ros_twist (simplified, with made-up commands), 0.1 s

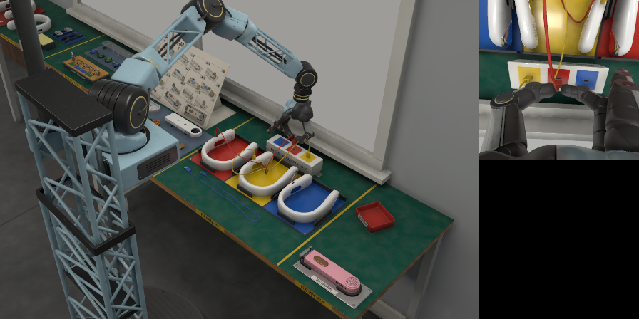R 810 -13 104, -12 -1 -99, -5 100 -1, 8, tips 0 -18 158, 30 106 172, 0 13 161, -30 95 176. Base. Camera -637 -1230 1489, 54 57 -62, 73 -68 0

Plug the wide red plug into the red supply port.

twist: {linear: {x: 0.004, y: -0.003, z: -0.016}, angular: {x: -0.03, y: 0.03, z: 0.00}}
gripper: {position: 0.000}
thumb: {thumb_x: 0.000, thumb_y: 0.000, thumb_z: 0.000}
index: {index_x: 0.000, index_y: 0.000, index_z: 0.000}
middle: {middle_x: 0.000, middle_y: 0.000, middle_z: 0.000}
ring: {ring_x: 0.000, ring_y: 0.000, ring_z: 0.000}
cmd_vel: {linear: {x: 0.000, y: 0.000}, angular: {z: 0.00}}
